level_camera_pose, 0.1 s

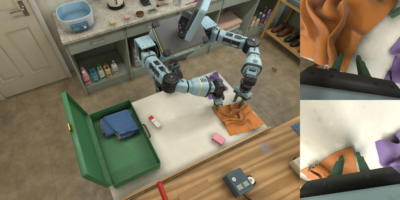R 433 1220 810, 16 99 -7, -6 8 100, 38. L 591 1221 842, -10 98 -16, -55 8 83, 38. Base. Camera 1240, -2 81 58, 100 3 0
R608805453516599493494508600038 L648805460490598484445508583038 B500500500

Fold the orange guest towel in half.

R608806452517598493494508600038 L648807460490598484445508583038
